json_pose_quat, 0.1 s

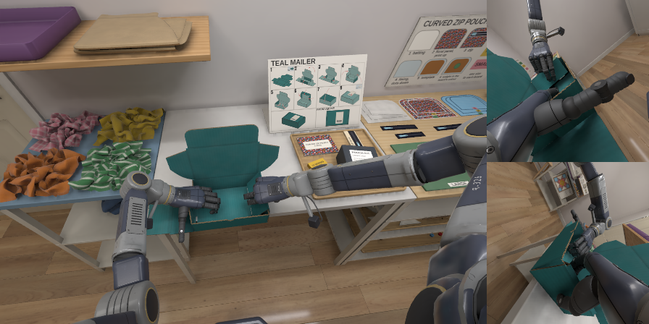R 494 -109 862, 46 15 -87, -10 99 12, 36, tips 16 22 124, 23 75 125, 6 70 124, -10 43 56, -22 41 51. L 488 77 810, 2 -27 -96, 1 96 -26, 53, tips 123 -15 39, 23 -81 105, 5 -84 107, -13 -78 106, -32 -69 91. Base. Head -7 49. Camera 110 -12 1489, 66 -8 -75, -12 -99 0
{"right": {"position": [0.494, -0.109, 0.862], "rotation": [0.241, -0.032, 0.968, 0.070], "gripper": 0.036, "thumb": [0.016, 0.022, 0.124], "index": [0.023, 0.075, 0.125], "middle": [0.006, 0.070, 0.124], "ring": [-0.010, 0.043, 0.056], "little": [-0.022, 0.041, 0.051]}, "left": {"position": [0.488, 0.077, 0.810], "rotation": [0.009, 0.006, 0.991, -0.134], "gripper": 0.053, "thumb": [0.123, -0.015, 0.039], "index": [0.023, -0.081, 0.105], "middle": [0.005, -0.084, 0.107], "ring": [-0.013, -0.078, 0.106], "little": [-0.032, -0.069, 0.091]}, "base": [0.000, 0.000, 0.000], "head": [-0.120, 0.849]}

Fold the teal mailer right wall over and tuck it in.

{"right": {"position": [0.493, -0.104, 0.867], "rotation": [0.239, -0.040, 0.965, 0.102], "gripper": 0.040, "thumb": [0.016, 0.020, 0.123], "index": [0.023, 0.080, 0.125], "middle": [0.006, 0.076, 0.124], "ring": [-0.010, 0.043, 0.057], "little": [-0.021, 0.042, 0.052]}, "left": {"position": [0.485, 0.078, 0.805], "rotation": [0.000, 0.005, 0.991, -0.132], "thumb": [0.124, -0.015, 0.039], "middle": [0.005, -0.085, 0.108]}, "head": [-0.117, 0.848]}
